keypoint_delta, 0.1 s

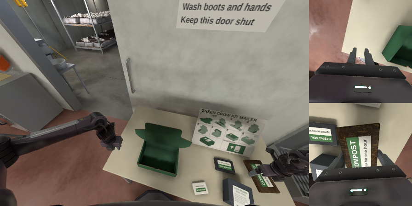R 623 730 132, 0 100 0, 100 0 -5, 100. L -249 678 266, 0 100 0, 100 0 0, 24. Base. Head 0 45. Camera 819, 0 71 71, 100 0 0

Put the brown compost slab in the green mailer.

R467485501507499469490499531 L500500501 B500500500 E500500
